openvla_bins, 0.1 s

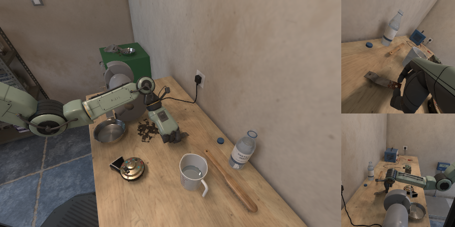R -2 114 705, 5 72 69, 59 54 -61, 10, tips 23 35 129, 24 74 131, 8 54 78, -13 51 69. Camera 1513, 0 -72 -69

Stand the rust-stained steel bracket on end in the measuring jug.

130 124 126 124 125 131 0 128 128 128 128 128 128 128 128 128 128 128 128
